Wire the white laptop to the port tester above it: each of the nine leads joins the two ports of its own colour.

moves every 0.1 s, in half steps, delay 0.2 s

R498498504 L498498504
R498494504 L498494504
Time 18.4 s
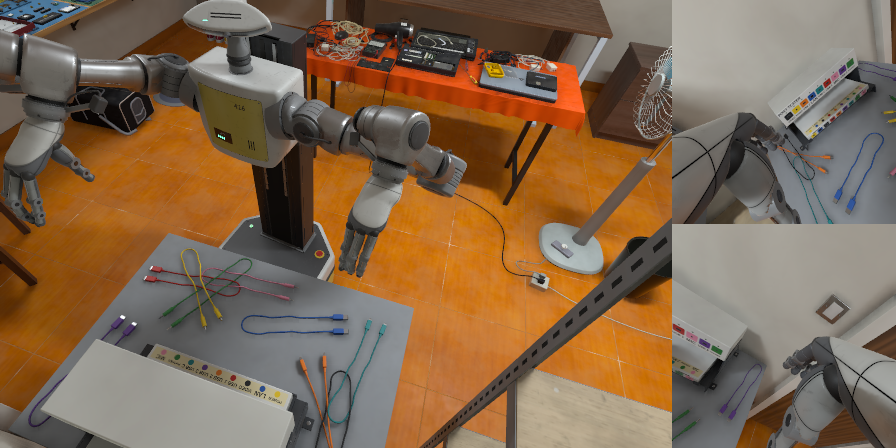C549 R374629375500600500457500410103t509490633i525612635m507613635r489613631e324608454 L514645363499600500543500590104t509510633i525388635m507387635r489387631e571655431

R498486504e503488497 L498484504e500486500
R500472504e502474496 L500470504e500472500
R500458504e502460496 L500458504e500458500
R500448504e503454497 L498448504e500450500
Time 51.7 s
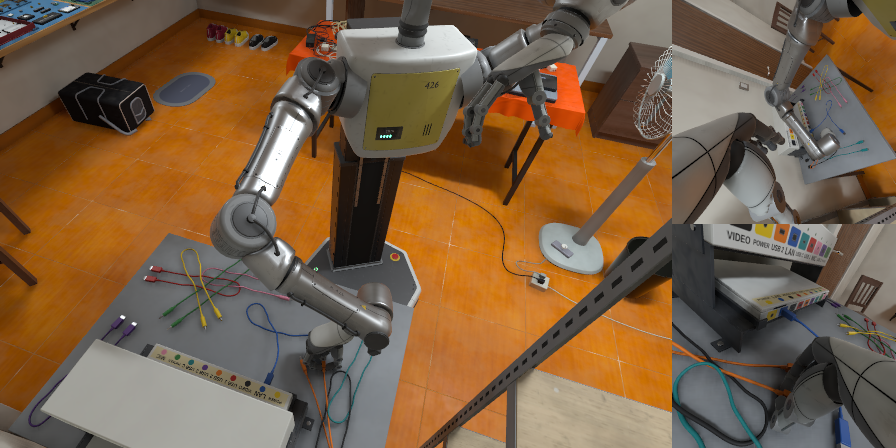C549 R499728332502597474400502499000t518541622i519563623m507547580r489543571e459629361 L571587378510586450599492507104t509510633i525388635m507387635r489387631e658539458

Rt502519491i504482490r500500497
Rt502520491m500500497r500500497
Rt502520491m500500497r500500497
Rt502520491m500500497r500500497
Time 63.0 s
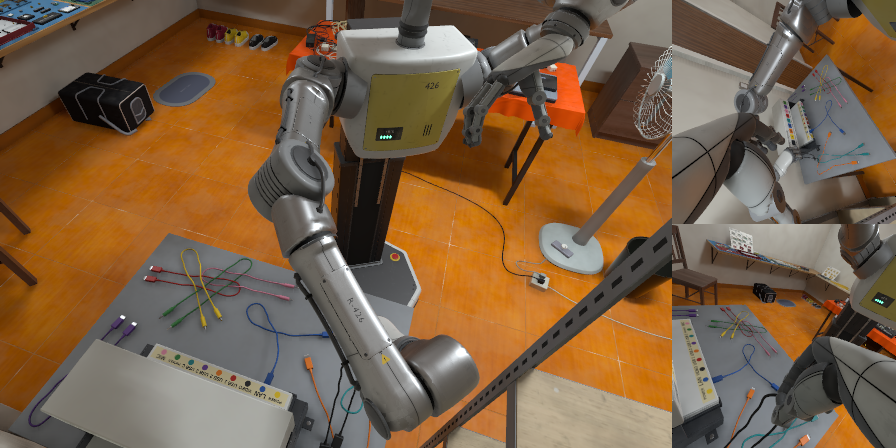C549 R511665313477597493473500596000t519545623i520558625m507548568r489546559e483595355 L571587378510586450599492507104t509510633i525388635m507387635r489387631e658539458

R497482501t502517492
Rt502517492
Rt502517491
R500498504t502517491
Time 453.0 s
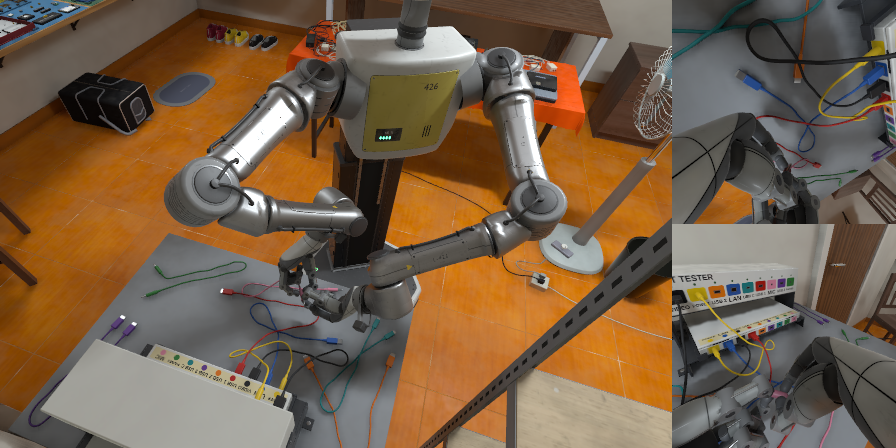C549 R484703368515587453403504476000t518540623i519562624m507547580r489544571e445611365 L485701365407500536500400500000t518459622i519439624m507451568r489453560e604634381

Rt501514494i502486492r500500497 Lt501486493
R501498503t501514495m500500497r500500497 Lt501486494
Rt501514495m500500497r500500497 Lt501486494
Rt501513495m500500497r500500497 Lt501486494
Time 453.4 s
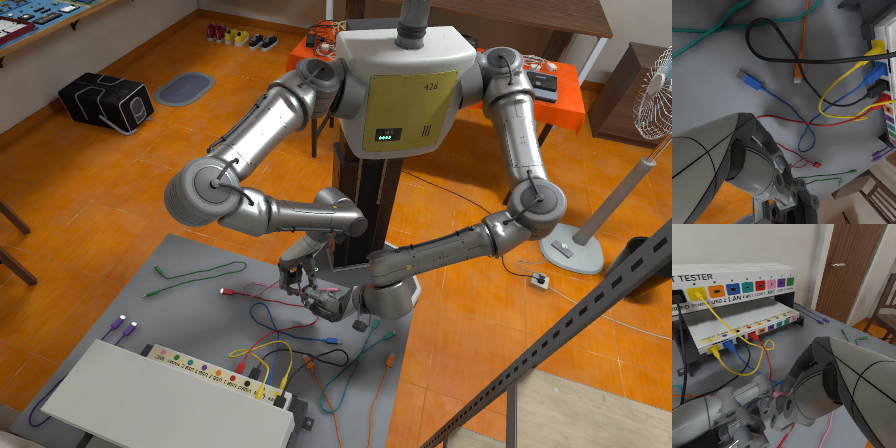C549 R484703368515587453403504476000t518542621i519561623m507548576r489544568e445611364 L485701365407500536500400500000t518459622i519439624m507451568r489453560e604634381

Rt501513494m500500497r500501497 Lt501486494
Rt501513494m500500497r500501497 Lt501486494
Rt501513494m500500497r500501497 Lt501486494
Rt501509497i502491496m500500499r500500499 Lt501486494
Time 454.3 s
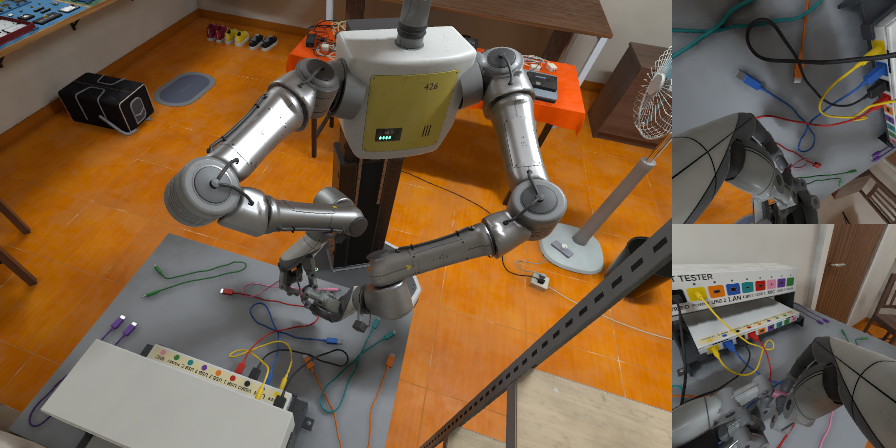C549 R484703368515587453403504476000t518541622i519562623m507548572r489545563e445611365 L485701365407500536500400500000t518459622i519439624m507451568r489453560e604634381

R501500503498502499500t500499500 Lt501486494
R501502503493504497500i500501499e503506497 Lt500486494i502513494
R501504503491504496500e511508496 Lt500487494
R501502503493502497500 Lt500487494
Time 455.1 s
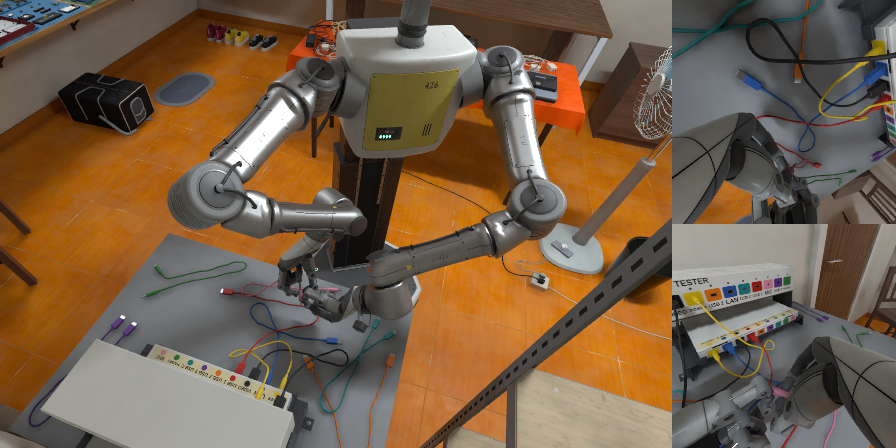C549 R484703368516584449403506478001t518539622i519564622m507548572r489545564e446613364 L485701365407500536500400500000t518457622i519440624m507451568r489453560e604634381

Rt500499500m500500503r500499503 Lt501490497
Rt500498500i500501500m500499505r500499505 Lt500490496i501511494
Rm500500502r500499506 Lt501490496i502511494
Rm500500502 Lt501489496
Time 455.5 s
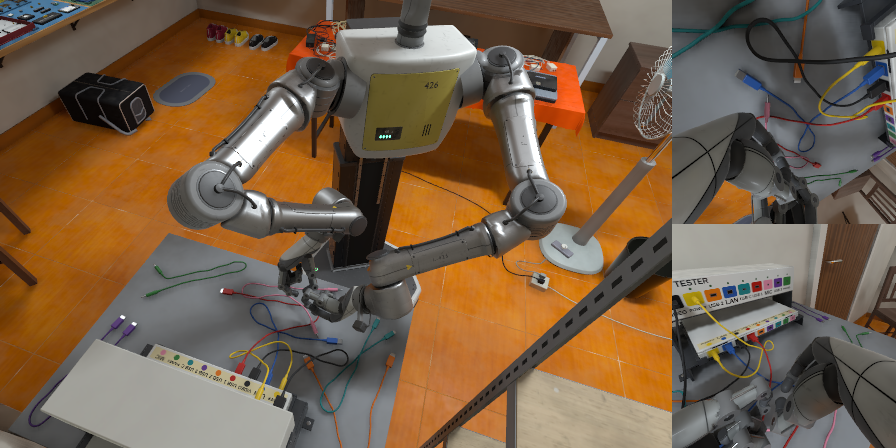C549 R484703368516584449403506478001t518539622i519564623m507547573r489544564e446613364 L485701365407500536500400500000t519454621i520443623m507451568r489453560e604634381

Rm499500502 Lt501489496
Rt500502501i500497501m499500504r500500501 Lt502492497i502509495m500500498r500500499
Rt500504501i500496501r500500501 Lt500499499i501504498m500499497r499499498
Ri500495500m500500502 Lt500502500i501501499m499500500r499500500
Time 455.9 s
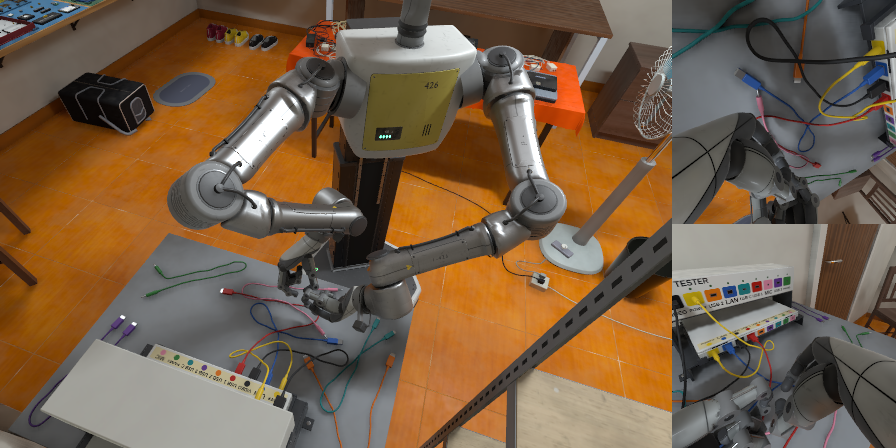C549 R484703368516584449403506478003t517537622i519565623m507547577r489543570e446613364 L485701365407500536500400500000t519453621i520443623m507451568r489453560e604634381

Rt501505500i501494500 Li500500499m500501504r500501503
Rt501506500i501494500 Lm500502505r501502504
Rt500502499i500499499 Li500501500m500501504r501502504
Rt501506498i501494497m500500499r500500499e512492497 Lt501496499i501504498m500501503r500501503
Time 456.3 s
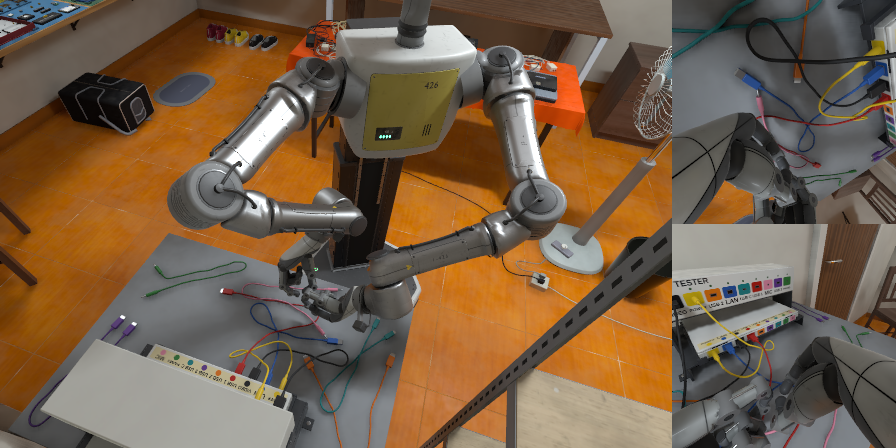C549 R484703368516584449403506478000t518541623i519560624m507547580r489543571e446613364 L485701365407500536500400500000t519456621i520442623m507451568r489453560e604634381

Rt501512495i502488494m500500497r500500497 Lt502491497i502509495r500500501
Rt502515494i503485492m500500496r500500497 Lt502489496i502511494m500499498r500499498
Rt501508497i501492496m500500496r500500497 Lt501496499i500505498m500500497
Rt500502499i500498499m500500497r500500497 Lt500502500i499500500m500500497r500499497
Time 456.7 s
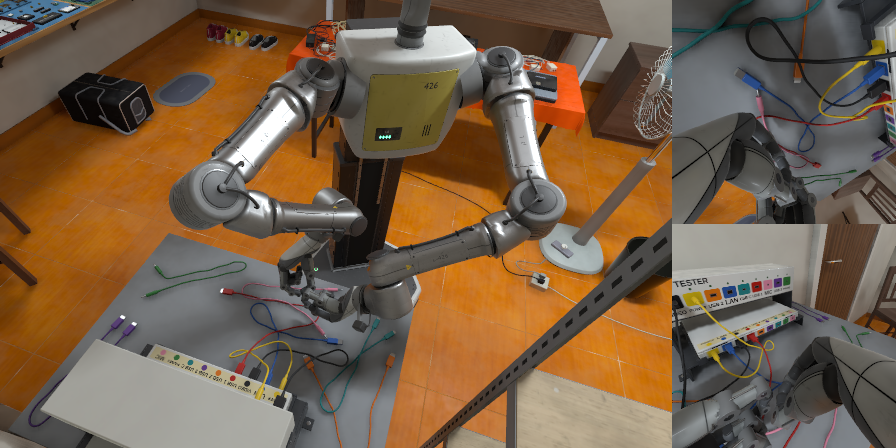C549 R484703368516584449403505478000t519545622i520557624m507547578r489543570e448612363 L485701365407500536500400500000t519454621i521443622m507453572r489455564e604634381

Rt500501499m500500497r500500497 Lm500500499r500500499
Ri501499499m500500497r500501497 Lt500501500m500500502r500501501
Rm500501498 Lt500499500m500500503r500501503
Rm500501500r500501500 Lt501494498i501506497m500500503
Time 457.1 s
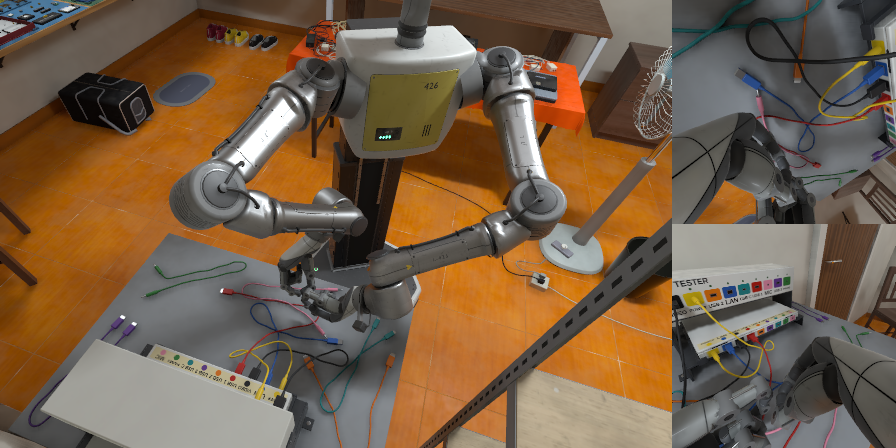C549 R484703368516584449403505478000t519545622i519557624m507547574r489543566e448612363 L485701365407500536500400500000t519456621i520442623m507452569r489454561e604634381

Rm500500501 Lt502490496i501510495m500500501r500500501
Rt500500499i500500499m500500502r500500501 L506498501t501495497i501505496m500500501r500500501
Rt499494500i499506500m500499504r500499504 L514498498t499507500i499493500m500500504r500501504
Rt498489500i498511500m500500506r500499506 L527498493t497518501i498483501m500500506r500501506
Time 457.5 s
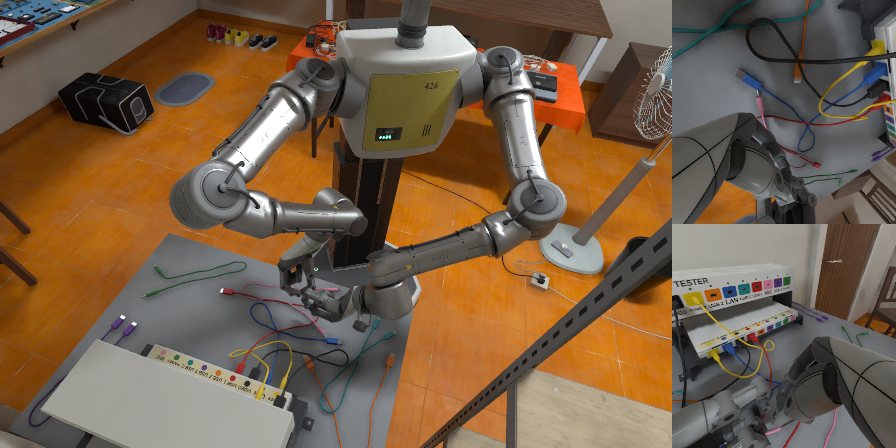C549 R484703368516584449403505478000t519545622i520558624m507548573r489545565e448612363 L485701365407500536500400500000t519455621i521443622m507452572r489455564e604634381

Rt498489501i498510501m500500506r500499505 L538498489t497519502i498482502m500500506r500501506
Ri499506500m500500502r500500503 L543498487t498512501i498488501m500500504
Rt500498500m500500501 L541496488i498496501
L544490485494508499500i499500500
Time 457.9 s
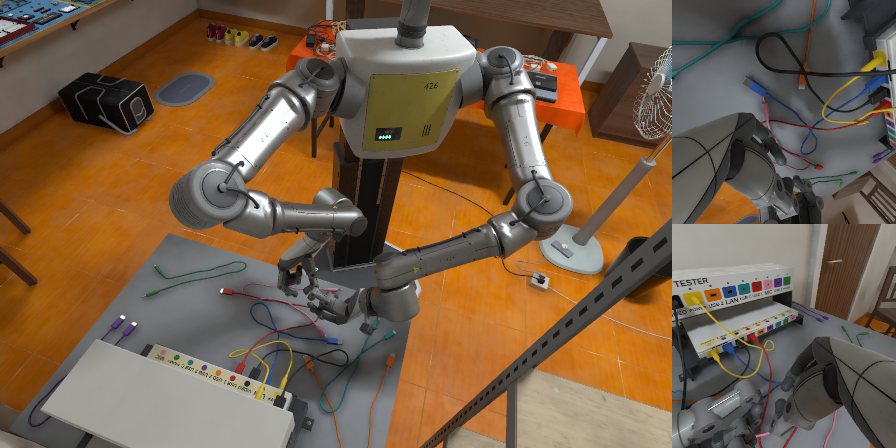C549 R484703368516584449403506478006t517535622i519567624m507547579r489543570e448612363 L489701363407500536500400500013t516470622i519428623m507453578r489456570e608635381

L547478484483520499500
R501506503502494501500 L564458476467538496500t500499501
R504520502505482502500 L585436468452556495500t500499500i500501500e527448493
R506538501508468506500 L599416471443568494500t500499500e533424491
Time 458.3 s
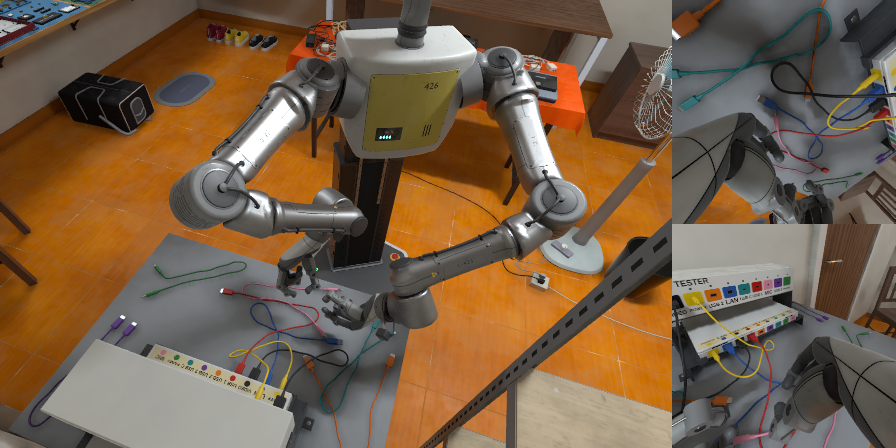C549 R484703368516584449403506478009t517533622i518569624m507547580r489544571e447612363 L498700360409503542499400505019t516474622i517425624m507453580r489456571e615634382

R510554498512456508500 L600398478440574492500t500499500i500501500
R509552500513460506500 L591386493440574492500
R506536501509470504500 L583374505439576494500
R504520502503482503500 L572370520439576494500e540388514
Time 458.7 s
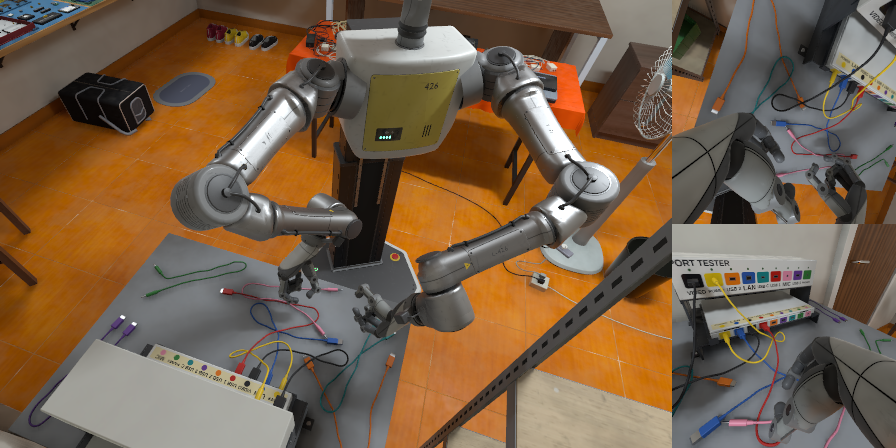C549 R485711368523588458409504459009t517533622i518569624m507547580r489544571e448613363 L518685355435528571505409541017t516473622i517426624m507453580r489456571e622619380

L563366531437576493500e539386520
L558362537437574493500e542392528
L555362543437572493500e547400537
L556364546439572494500e552406546
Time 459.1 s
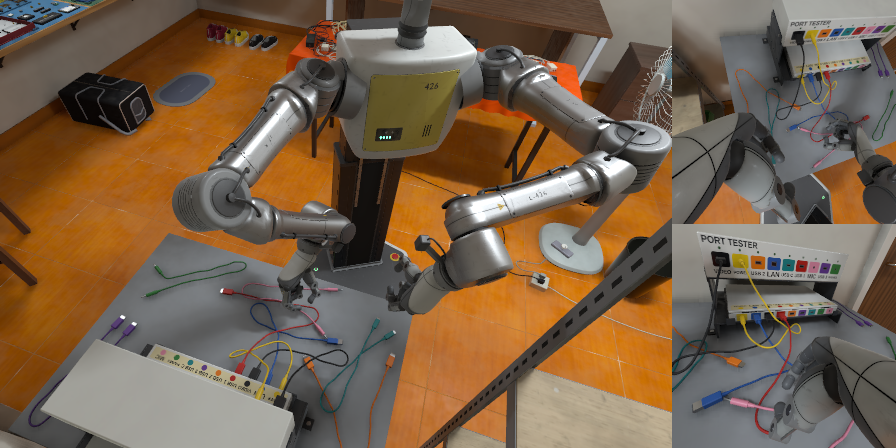C549 R486717368527590465416504446009t517533622i518569624m507547580r489544571e449614363 L535661357477564573531433568017t516472622i518426624m507453580r489456571e632596383

L558364546439570494500e558414555
L560366547440570497500e564426562
L561368550440568497500
L561368550441568495500
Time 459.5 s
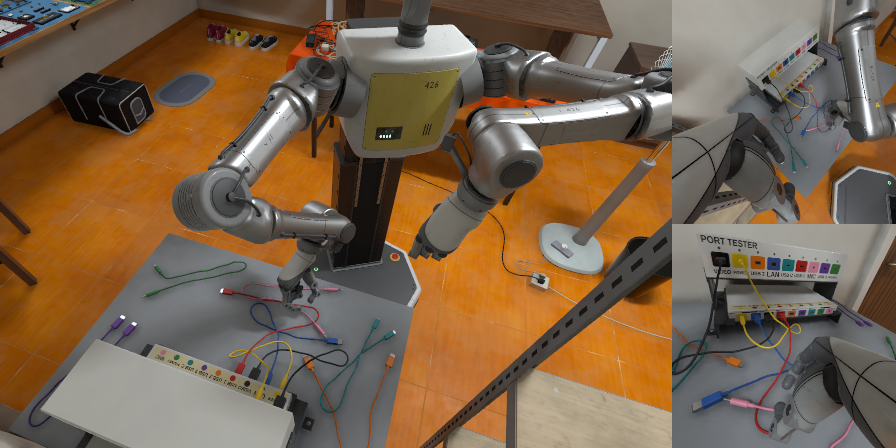C549 R486717368527590465416504446009t517533622i518569624m507547580r489544571e449614363 L548635364510591540564463568017t516472622i518426624m507453580r489456571e643576393

R501498503t500501500 L563372551441568495500
L562378548443566496500
L561384545444562497500
L551408537455550497500e561496574
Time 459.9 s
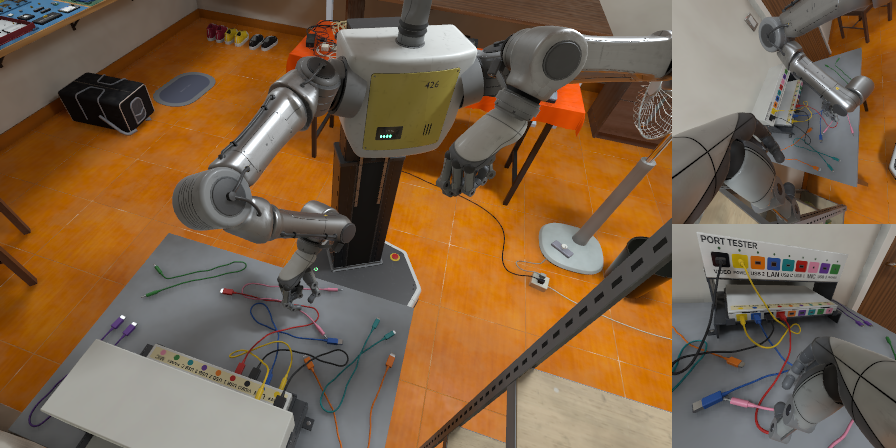C549 R486717368527590465416504446009t517533622i518569624m507547580r489544571e449614363 L561608372520597490590486541017t516472622i518426624m507453580r489456571e659565408

L536436527470536497500e541498554
L518464515486520498500
hold
hold
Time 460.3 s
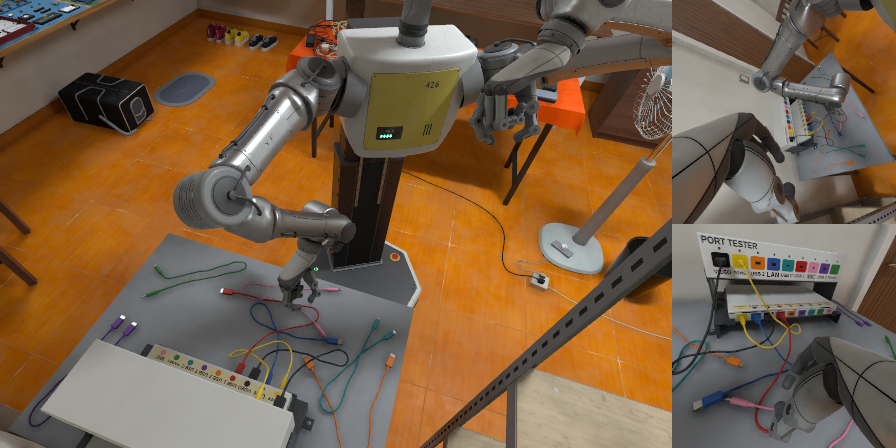C549 R486717368527590465416504446008t517534622i518569624m507547580r489544571e449614363 L571589377511587453599493510017t516472622i518426624m507453580r489456571e672563424

L497500501500500500500
L500498504
hold
R507504494500498500500
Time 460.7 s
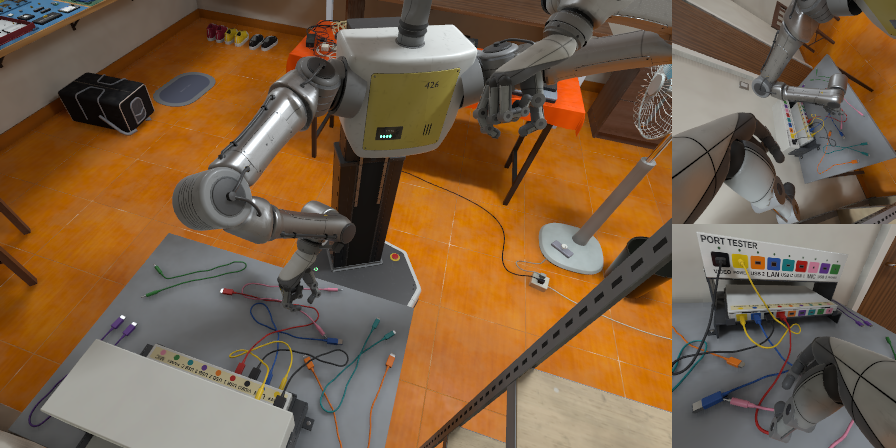C549 R486717368527590465416504446008t517534622i518569624m507547580r489544571e449614363 L571587377510586451599492507017t516472622i518426624m507453580r489456571e672563425

R517510482
R530520468502496501500
R540526457502494501500e534506487
R536532459501494498500e536510488
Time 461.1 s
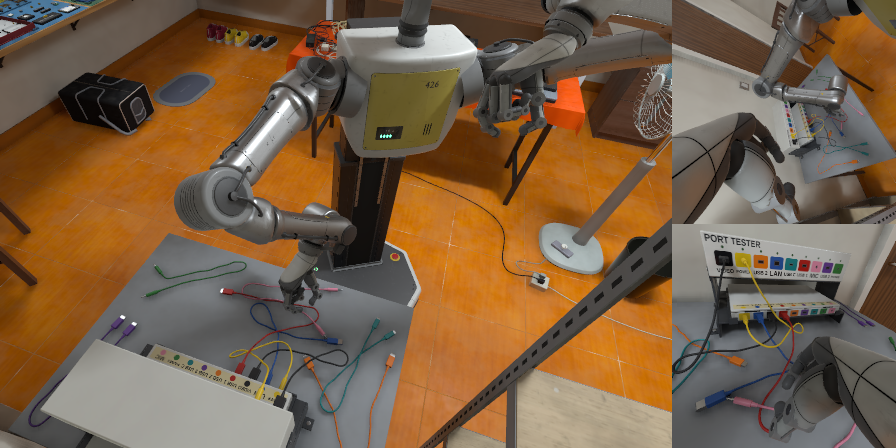C549 R488718366527590465416504445008t517534622i518569624m507547580r489544571e450614362 L571587378510586450599492507017t516472622i518426624m507453580r489456571e673563425

R527534470e530518492
R513532486500498500500e517524497
R505528498
R501518503
